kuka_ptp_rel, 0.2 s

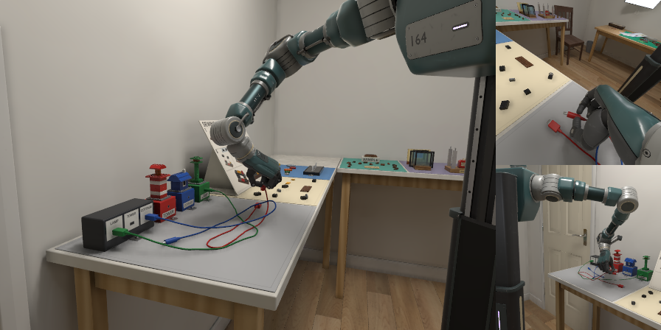R joints 67 76 -113 102 -95 90 54, 229 -438 72, -11 -41 -91, -96 27 0, 2, tips 18 34 107, 19 56 109, 7 45 63, -10 42 56, -22 42 51. Torso joints 830. Base. Camera 524 429 281, -27 -95 -15, -96 27 1

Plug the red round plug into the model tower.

PTP_REL {A1 1.69, A2 -2.76, A3 0.50, A4 5.15, A5 -5.98, A6 4.64, A7 -2.59}
GRIP(0.1)
SET_thumb({thumb_x 0.7, thumb_y 2.0, thumb_z -1.0})
SET_index({index_x 0.6, index_y -1.9, index_z -1.0})
SET_base({forward 0.0, left 0.1, turn_left 0.05})
